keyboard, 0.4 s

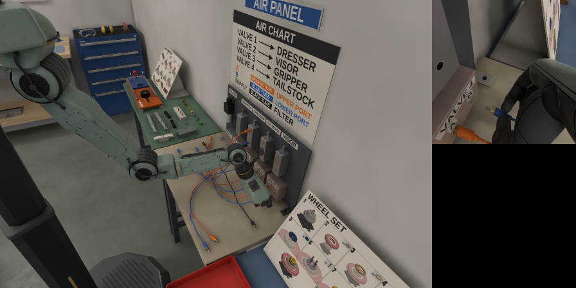R 207 847 739, 24 90 36, 42 24 -88, 0, tips 22 42 128, 25 67 131, 8 54 77, -14 51 68. Base. Camera 889, 0 60 80, 100 -1 0

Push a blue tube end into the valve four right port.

> d16 r1 w8 i2 l1 middle 0 0 -1
